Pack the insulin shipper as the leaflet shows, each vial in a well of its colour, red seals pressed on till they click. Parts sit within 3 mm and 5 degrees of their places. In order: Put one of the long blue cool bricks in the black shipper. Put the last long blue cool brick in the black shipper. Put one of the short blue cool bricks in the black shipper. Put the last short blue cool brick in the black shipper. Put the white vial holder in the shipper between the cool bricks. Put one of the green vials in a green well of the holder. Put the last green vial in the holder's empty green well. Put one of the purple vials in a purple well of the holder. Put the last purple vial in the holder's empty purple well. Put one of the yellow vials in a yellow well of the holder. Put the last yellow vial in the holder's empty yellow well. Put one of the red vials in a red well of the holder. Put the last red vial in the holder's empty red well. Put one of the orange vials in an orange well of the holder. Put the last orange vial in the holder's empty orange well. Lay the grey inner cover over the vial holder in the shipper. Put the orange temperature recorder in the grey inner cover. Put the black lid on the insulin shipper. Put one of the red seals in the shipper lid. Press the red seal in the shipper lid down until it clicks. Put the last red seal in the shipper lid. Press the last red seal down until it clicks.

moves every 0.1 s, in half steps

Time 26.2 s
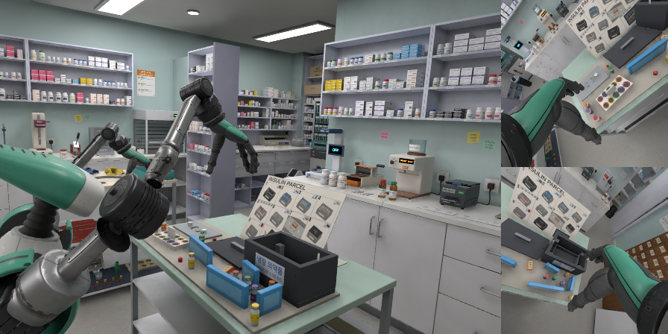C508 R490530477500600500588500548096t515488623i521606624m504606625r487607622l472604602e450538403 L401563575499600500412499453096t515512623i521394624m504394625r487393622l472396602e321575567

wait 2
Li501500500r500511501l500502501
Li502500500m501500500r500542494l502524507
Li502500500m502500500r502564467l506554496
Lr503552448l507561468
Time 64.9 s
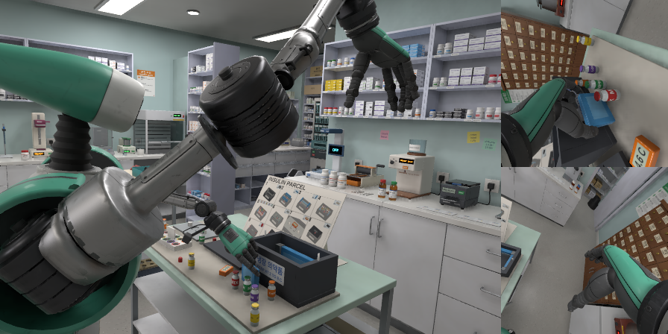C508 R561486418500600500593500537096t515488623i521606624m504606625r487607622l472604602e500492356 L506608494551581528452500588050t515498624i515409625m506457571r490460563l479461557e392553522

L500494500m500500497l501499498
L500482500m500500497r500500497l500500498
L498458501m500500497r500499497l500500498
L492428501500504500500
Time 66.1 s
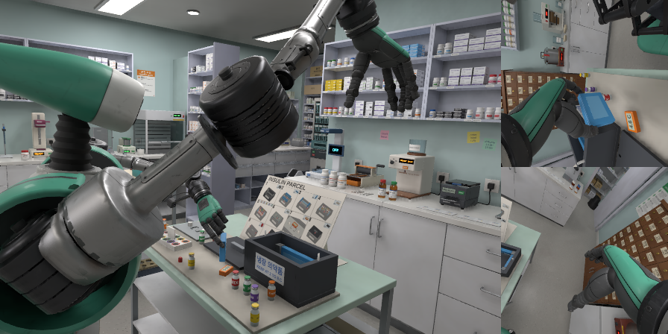C508 R561486418500600500593500537096t515488623i521606624m504606625r487607622l472604602e500492356 L482591503559581499502500600050t515497624i514409625m506455563r490458556l478458551e377529519

L443558524500536500500
L463560516498522501500
L483550506501510502500
L494526502
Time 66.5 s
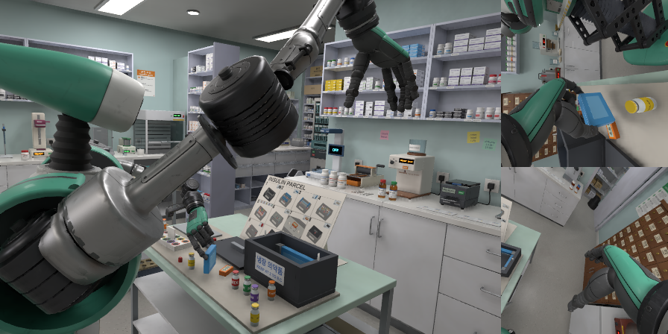C508 R561486418500600500593500537096t515488623i521606624m504606625r487607622l472604602e500492356 L474602506558581488520500598050t515497624i514409625m506455562r490457556l478458551e378532520

hold
hold
hold
L499512498
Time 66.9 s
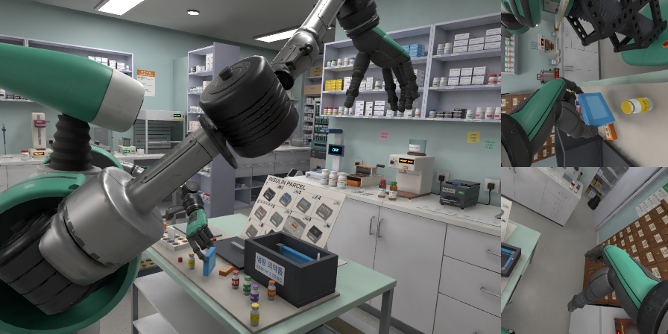C508 R561486418500600500593500537096t515488623i521606624m504606625r487607622l472604602e500492356 L473603506557581488520500598050t515497624i514409625m506455562r490457556l478458551e379532520

L499526498
L499526498
L500516500
hold
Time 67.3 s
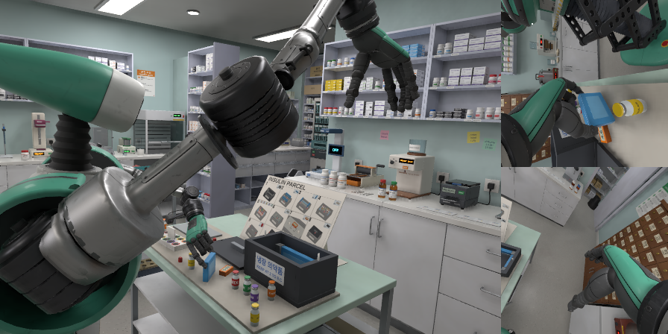C508 R561486418500600500593500537096t515488623i521606624m504606625r487607622l472604602e500492356 L473608506557581488520500598050t515497624i514409625m506455562r490457556l478458551e380534520

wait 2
L500500500t500484500i501516500
Lt500501500i500501500
Li500499500
Lt500501500i500499500
Lt500501500i500498500
